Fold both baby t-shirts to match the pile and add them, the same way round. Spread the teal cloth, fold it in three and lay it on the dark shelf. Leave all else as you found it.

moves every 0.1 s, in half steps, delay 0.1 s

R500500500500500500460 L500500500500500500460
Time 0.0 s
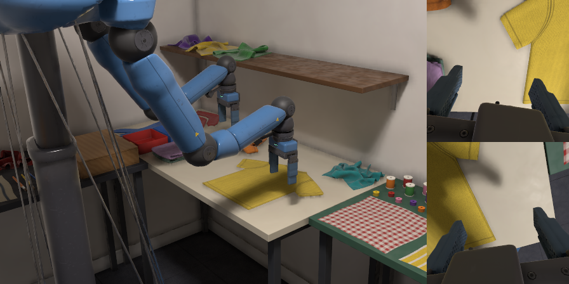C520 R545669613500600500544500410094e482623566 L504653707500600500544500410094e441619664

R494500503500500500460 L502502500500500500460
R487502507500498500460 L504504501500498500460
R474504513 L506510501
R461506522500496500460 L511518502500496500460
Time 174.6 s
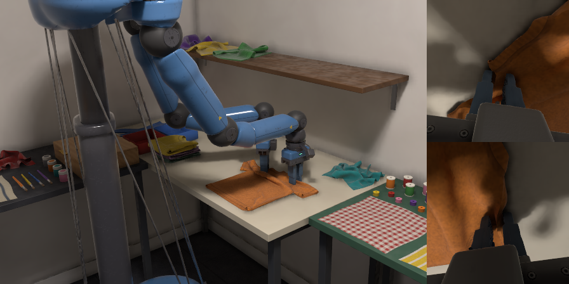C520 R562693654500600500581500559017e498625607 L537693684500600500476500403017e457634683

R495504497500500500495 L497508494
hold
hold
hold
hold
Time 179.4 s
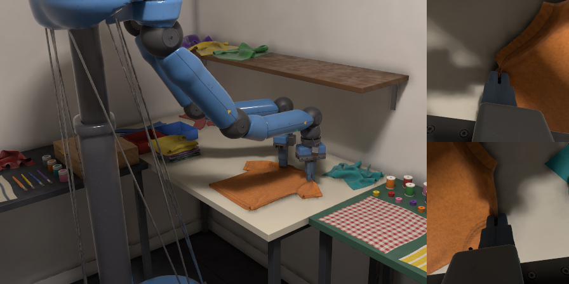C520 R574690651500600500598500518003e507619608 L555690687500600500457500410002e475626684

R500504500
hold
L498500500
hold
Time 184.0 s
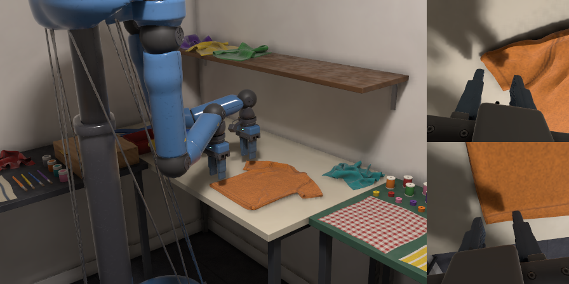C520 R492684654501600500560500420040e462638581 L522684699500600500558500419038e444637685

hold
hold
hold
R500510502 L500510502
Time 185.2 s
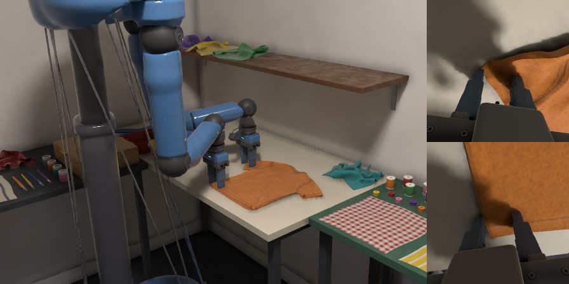C520 R491693656500600500559500419040e462637582 L522693701500600500559500419038e444637685

hold
R505504493500500500480 L503506493500500502490
R509504486 L508506486500500502490
L506506489500500500490
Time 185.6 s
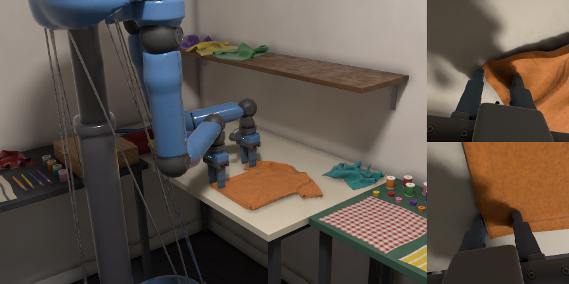C520 R492694655501600500559499419040e462638581 L523693700500600500559500419038e444637685

L501506496500500500490
L500506500500500502490
R500504498
hold
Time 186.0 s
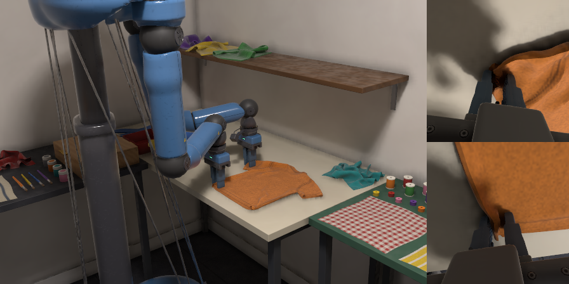C520 R492693654501600500559499419020e462638580 L524693699500600500559500419018e445637685

hold
R505506493500500502490 L503506495500500500491
R508506488500500502490 L506506491500500500491
R504504491500500500490 L505506493500500502495
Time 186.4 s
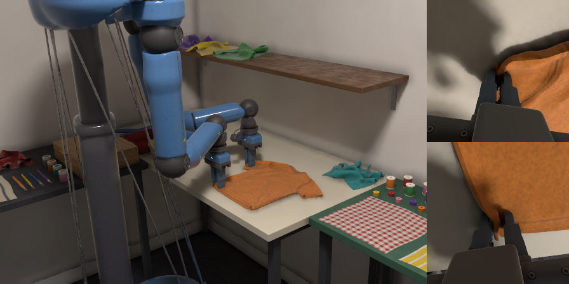C520 R493693653500600500559500419020e461638580 L524693698501600500559500419009e445637685

L501506496498500502495
R500506498500500500495
R500506498500500502495 L498506500500500500500
R500504498500500502495
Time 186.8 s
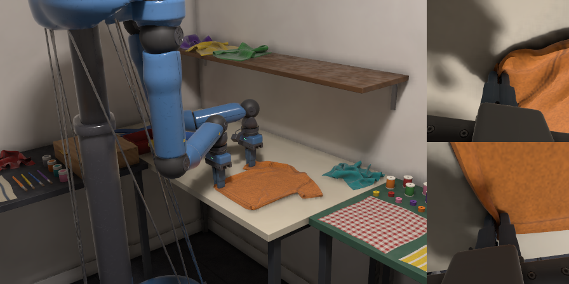C520 R493693652501600500559500419005e461638579 L525693698500600500559500419003e446636685

L500506498500500500490
hold
hold
R500502498502500502490 L500500498502500502500
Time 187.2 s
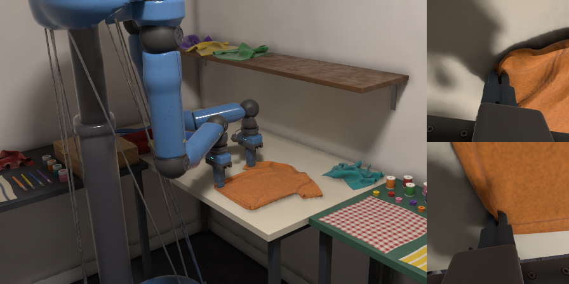C520 R493693652500600501559500419004e461638579 L525693698501600500559500419003e446636685

R500500498505500503500 L500492498505500503500
R502496498507500507500 L501480496507502503500
R502492498510500508500 L505472493509502502500
R499490496512500508500 L508468488511500502500
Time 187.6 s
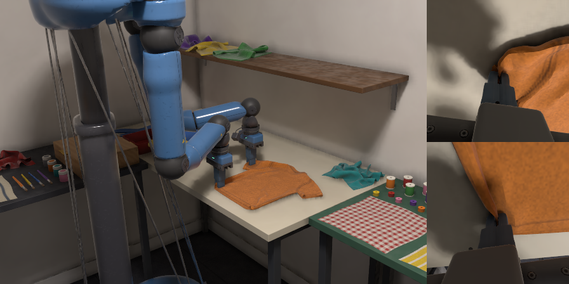C520 R494693652496600505559506419004e461638578 L525691697499600504558504419003e446636684

R501488496512500510500 L513466483513500502500
R503488495514500511500 L518466476513502502500
R505486493516500511500 L523464469513502504500
R507486493516500511500 L527468462515502503500
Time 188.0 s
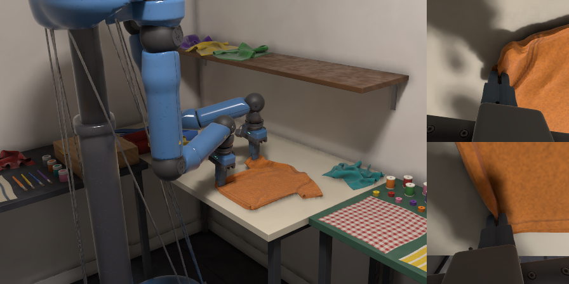C520 R494690651489598515558519421004e459638575 L528683692498599514558512419003e449636683

R506488491517500513500 L532472457515502503500
R506488491517500513500 L535476450515502503500
R508490490519500513500 L539482448517502503500
R508494488519500513500 L541492447517502503500
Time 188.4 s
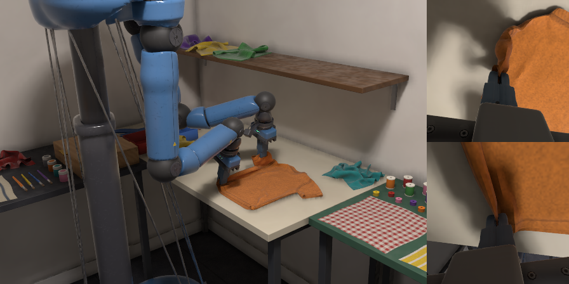C520 R496687649480594528555535424004e456637573 L536677682496597526556524421003e459633679

R508496488517500513500 L538500446515502503500
R506498491517500513500 L537508450515504503500
R506502491517500513500 L534514455515504501500
R505504493517500513500 L527520462515502501500
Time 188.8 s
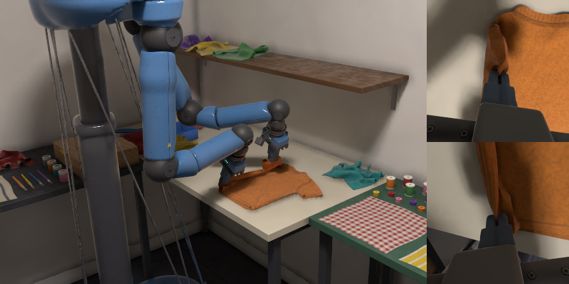C520 R497687647470586541551550430004e453637572 L544678671494592538554535423003e470628672

R505506493517500513500 L524524467515502501500
R503508493514500511500 L519528474513502502500
R501508496512500510500 L513528481511502502500
R502508498512500508500 L508528488509500502500
